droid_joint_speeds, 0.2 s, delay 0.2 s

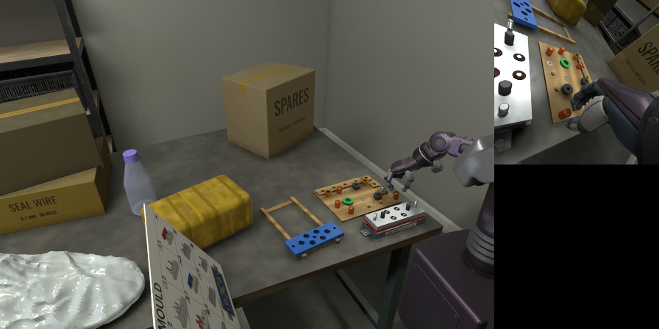R joints 91 53 -93 80 110 -55 -33, 572 -217 51, 0 0 -100, 60 80 0, 25, tips 12 21 104, 20 58 105, 5 58 105, -8 34 56, -18 33 50. Torso joints 479. Base. Camera -256 405 741, 84 -14 -52, -20 -98 -7

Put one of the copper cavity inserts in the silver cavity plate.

[0.04, -0.01, -0.19, 0.00, 0.08, 0.15, -0.05, 0.70, 0.000, 0.000, 0.000, 0.000, 0.000, 0.000, 0.000, 0.000, 0.000, 0.000, 0.000, 0.000, 0.000, 0.000, 0.000, 0.002, 0.000, 0.000, 0.00]
